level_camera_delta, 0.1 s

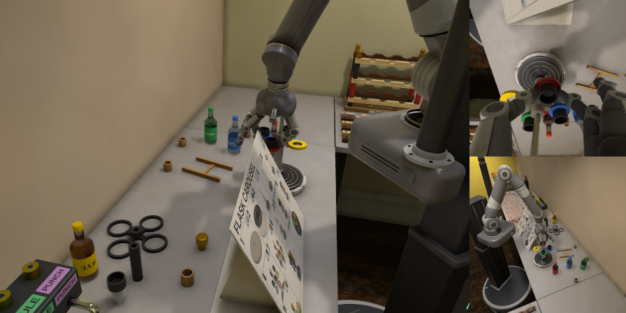R 129 473 1012, 1 98 22, -97 -4 22, 33, tips 0 -29 175, 30 94 176, 0 27 178, -30 95 176. Base. Camera 660, 2 47 88, 100 -3 0

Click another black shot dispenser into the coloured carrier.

R500499500500500500504t500497500i500500500m500502500r500500500 B500500500
